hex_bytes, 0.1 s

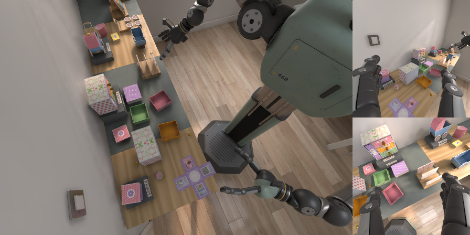R -77 670 699, -68 73 0, 3 3 100, 126, tips 0 -75 145, 23 74 147, 0 74 147, -23 74 147. L 193 603 55, -90 7 43, 43 5 90, 126, tips 0 76 145, 23 -74 147, 0 -74 147, -23 -74 147. Base. Camera 1003, -1 92 39, 100 1 0

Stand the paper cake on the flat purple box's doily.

8008008008008008000008008008008008008008008008008008008008008008008008008000008008008008008008008008008008008008008F285F78F
